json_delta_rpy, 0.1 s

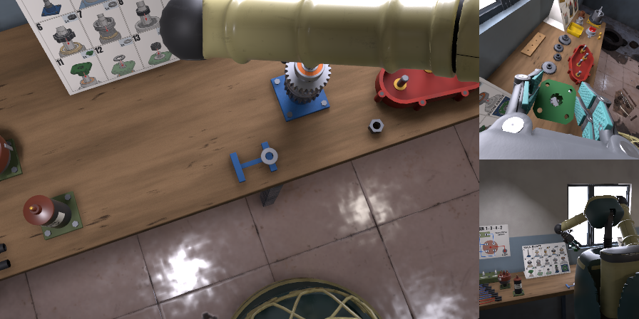R 711 -113 1035, 13 -70 -71, -98 -18 0, 66. Base. Camera 377 85 1822, 19 -6 -98, -32 -95 0

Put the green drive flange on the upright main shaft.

{"arm": {"position": {"x": -7.7, "y": -9.9, "z": -0.4}, "rotation": {"roll": -0.4, "pitch": -0.2, "yaw": -2.4}, "grip": 0.50}}
